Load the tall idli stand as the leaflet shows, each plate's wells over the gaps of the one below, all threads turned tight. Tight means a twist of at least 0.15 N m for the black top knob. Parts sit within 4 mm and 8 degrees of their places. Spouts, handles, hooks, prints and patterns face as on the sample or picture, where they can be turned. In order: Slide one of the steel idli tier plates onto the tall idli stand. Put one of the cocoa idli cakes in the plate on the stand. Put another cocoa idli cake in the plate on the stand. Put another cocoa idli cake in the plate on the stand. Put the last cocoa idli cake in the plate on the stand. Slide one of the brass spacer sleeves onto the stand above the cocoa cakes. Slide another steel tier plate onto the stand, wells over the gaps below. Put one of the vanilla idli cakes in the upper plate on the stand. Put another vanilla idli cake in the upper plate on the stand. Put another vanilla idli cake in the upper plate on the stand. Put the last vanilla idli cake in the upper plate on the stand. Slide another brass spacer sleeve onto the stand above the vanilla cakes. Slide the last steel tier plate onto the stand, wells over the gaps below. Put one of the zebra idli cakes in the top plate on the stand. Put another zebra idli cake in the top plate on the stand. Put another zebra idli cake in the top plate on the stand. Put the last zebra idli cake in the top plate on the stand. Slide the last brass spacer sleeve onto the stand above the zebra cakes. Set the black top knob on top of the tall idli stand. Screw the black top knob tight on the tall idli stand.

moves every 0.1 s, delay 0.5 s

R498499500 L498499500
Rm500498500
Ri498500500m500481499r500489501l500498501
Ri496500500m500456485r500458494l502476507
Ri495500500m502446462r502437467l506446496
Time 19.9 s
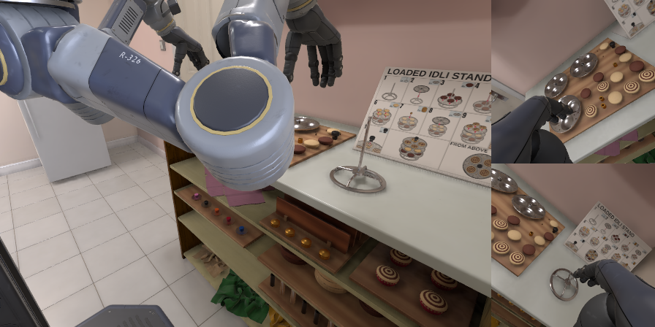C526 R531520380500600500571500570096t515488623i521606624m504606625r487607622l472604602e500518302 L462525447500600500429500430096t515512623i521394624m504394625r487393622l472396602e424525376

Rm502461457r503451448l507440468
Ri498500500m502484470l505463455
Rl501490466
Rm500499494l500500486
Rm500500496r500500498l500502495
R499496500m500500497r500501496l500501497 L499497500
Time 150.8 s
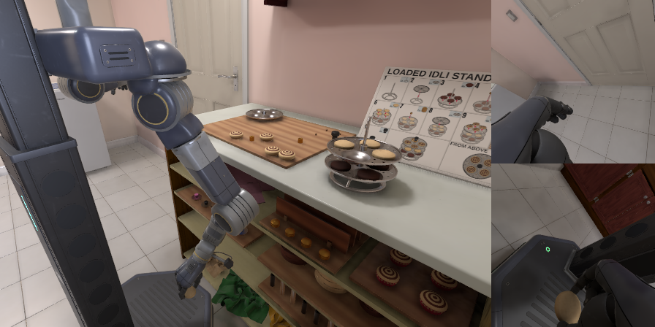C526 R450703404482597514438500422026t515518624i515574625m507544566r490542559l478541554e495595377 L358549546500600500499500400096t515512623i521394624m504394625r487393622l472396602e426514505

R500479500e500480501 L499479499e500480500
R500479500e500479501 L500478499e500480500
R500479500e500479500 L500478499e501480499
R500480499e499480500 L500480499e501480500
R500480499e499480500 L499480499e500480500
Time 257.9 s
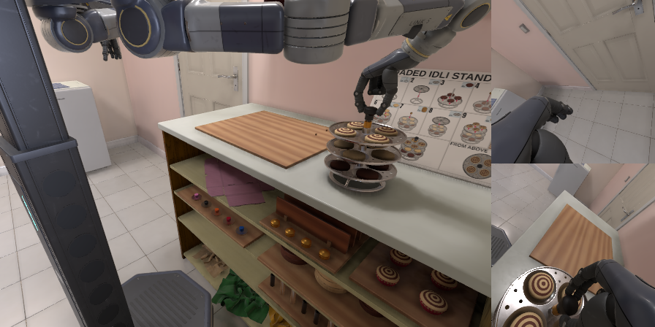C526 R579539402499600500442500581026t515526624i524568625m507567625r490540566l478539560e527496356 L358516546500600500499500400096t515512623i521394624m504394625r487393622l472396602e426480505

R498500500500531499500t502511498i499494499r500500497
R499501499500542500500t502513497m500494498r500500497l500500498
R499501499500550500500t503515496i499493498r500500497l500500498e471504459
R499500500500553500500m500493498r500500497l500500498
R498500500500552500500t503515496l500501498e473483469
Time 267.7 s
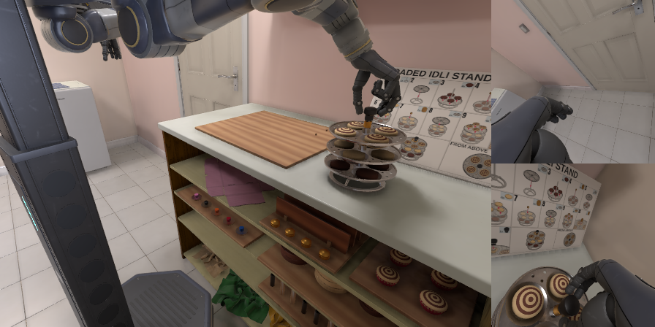C526 R578539403499600500600501496032t514523624i524570625m506571625r490542557l478541552e512481335 L358516546500600500499500400096t515512623i521394624m504394625r487393622l472396602e426480505

R499499499500458500500r500500502
R499499499500453500500r500499501l500500501e519517519
R499500500500450499500r500499501l500499501
R499499501500448499500
R498499500500450500500e531496543
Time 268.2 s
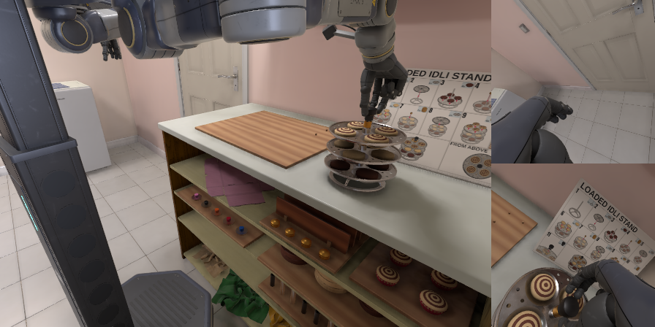C526 R578539403499600500574500568034t515522624i524571625m506572626r490541564l478540557e506492328 L358516546500600500499500400096t515512623i521394624m504394625r487393622l472396602e426480505

R498499500500457500500
R498498500500467499500
R498498499499478499500
R499498498499487500500
R499499499
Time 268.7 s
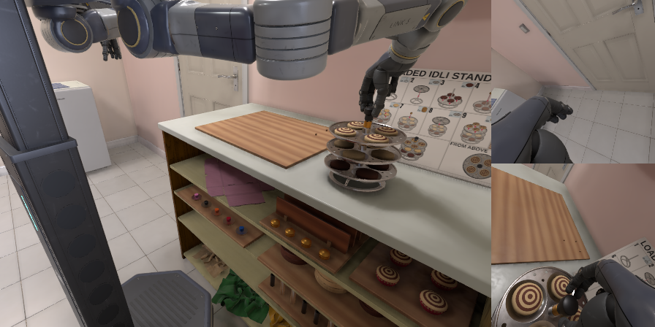C526 R579539402500600500494500600034t515522624i524571625m506572626r490540566l478539559e518500340 L358516546500600500499500400096t515512623i521394624m504394625r487393622l472396602e426480505

hold
hold
R498500500t500504500i500495500m500495500
hold
R498500499t500504500i500495500m500495500
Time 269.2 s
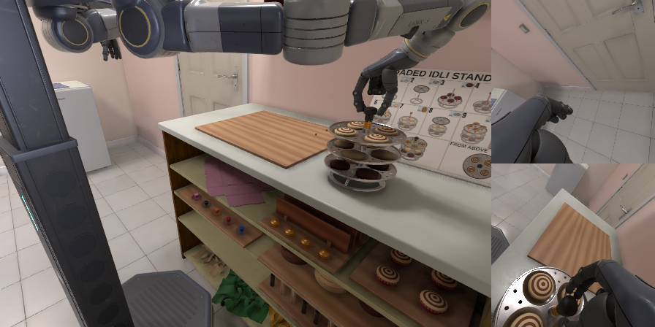C526 R578538403499600500442499582034t515522624i524571625m506572626r490540566l478539559e527496356 L358516546500600500499500400096t515512623i521394624m504394625r487393622l472396602e426480505

Rt500504500i499495500m500495500
Rt500499500i499499500m500495500
Rt500504499i499497499m500497499
R499501500500505499500t502518495i499491497m500492496r500500498l501500498
R499501499500511499500t502525492i499488496m500490495r500500497e495501487
R499501499500521500500t502525491i498488496m500490495r500500497l501501497
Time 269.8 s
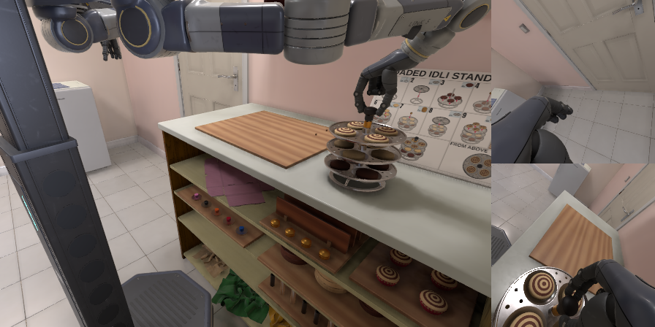C526 R578539403499600500442500581026t515526624i524566625m506567626r490540566l478539559e527497356 L358516546500600500499500400096t515512623i521394624m504394625r487393622l472396602e426480505

R498501499500531500500t503527491i498487496m500488495r500500497
R498501499500542500500t504530489i497485495m499486494r500500497l501500498e474507459
R499501499500550500500t505531488i497484495r500500497l500500498
R498501499500552500500r500500497l500500498e469495462
R499501500500551499500l500500498e472482469
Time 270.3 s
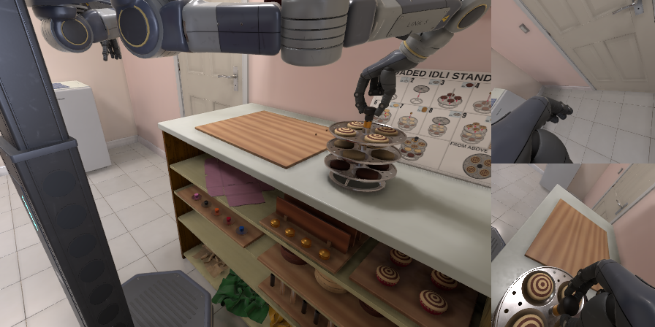C526 R578539403500600500452500588021t515528624i524564625m506564625r490540564l479539557e526497353 L358516546500600500499500400096t515512623i521394624m504394625r487393622l472396602e426480505

R499501500501547499500i498483494r500501497l500501498e478471479
R498501500501542500500
R499501500500539500500
R499501500500538500500r500501499l500501499
R498501500500537500500e505474511
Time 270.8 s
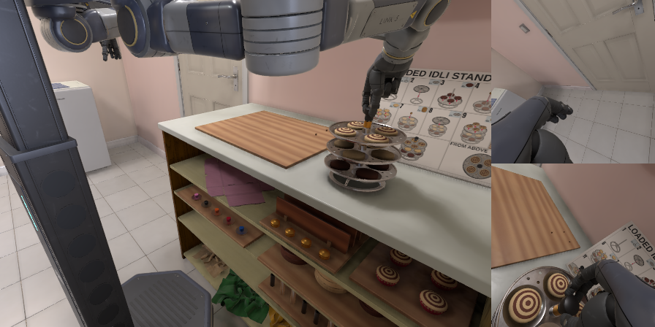C526 R578539402500600499534501594020t515529624i523565625m505564625r490540560l479540554e512498333 L358516546500600500499500400096t515512623i521394624m504394625r487393622l472396602e426480505

R498501501500539500500e513496513
R498502500499545500500r500501499e522509519
R499501500500550500500
R499501501500553500500e531494540
R499501501499552500500
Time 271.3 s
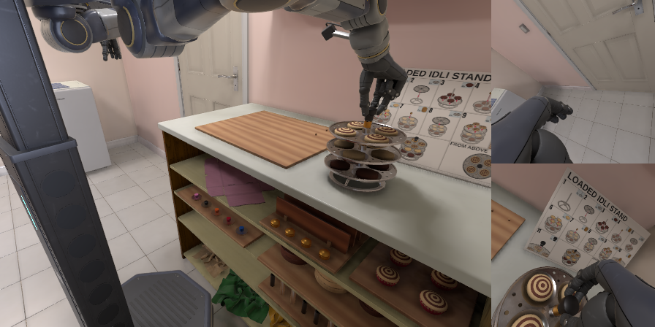C526 R578539402500600500590500544020t515529624i524564625m505564625r490541557l478541552e505481329 L358516546500600500499500400096t515512623i521394624m504394625r487393622l472396602e426480505

R499501501499545500500e525498541
R499501500499536500500
R499500500499525501500
R499499500500515501500
R499499500500507500500
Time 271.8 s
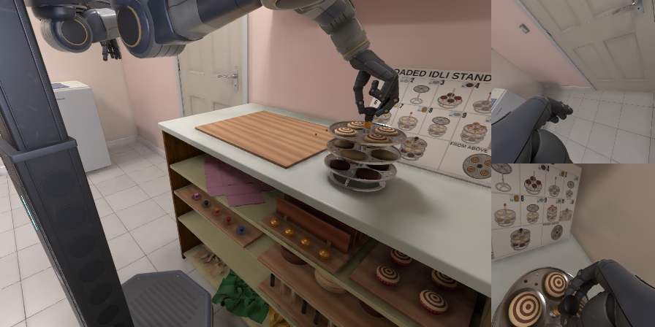C526 R578539403500600501594500467020t514529624i524564625m505564625r490542556l478542551e516479341 L358516546500600500499500400096t515512623i521394624m504394625r487393622l472396602e426480505

hold
hold
hold
R499500500500498500500t503522493i498488497m500490496
R499500500500496500500t501507498i499497499m500497499
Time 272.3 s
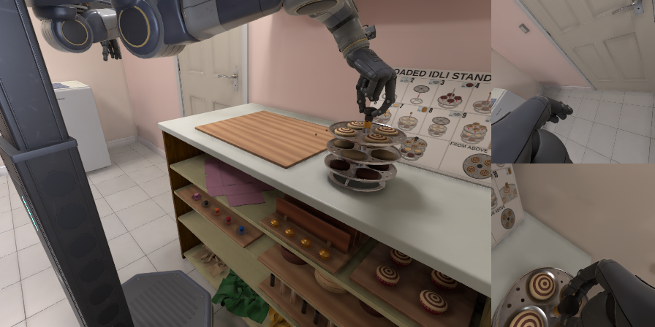C526 R578539403500600500559500419020t514528624i524564625m505564625r490542556l478542551e525480355 L358516546500600500499500400096t515512623i521394624m504394625r487393622l472396602e426480505

R499499500500492500500t500499500i500501500m500501500
R499500500500486500500t500498500i500502500m500502500e495496491
R499500500500477500500t500497500i500503500m500503500
R499499500500469500500t500496500i500504500m500504500r500500501
R498499499501459500500t500496500i500504500m501505500r500498503l500499504e479501466
R498499498501452500500r500498506l500499503
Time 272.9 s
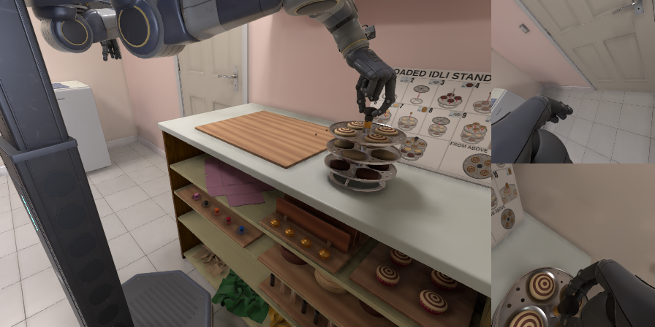C526 R578539403500600500561500421021t515528624i524565626m505564625r490542556l478542551e525480355 L358516546500600500499500400096t515512623i521394624m504394625r487393622l472396602e426480505

R498498498500451500500r500499504l501498505e474511464
R499498499500453500500r500500503l501499504e476507471
R499499500501456500500r500500502l501499504e481508479
R500499499501459499500r500500502l500500502
R500499499501461499500r500500502l500500502
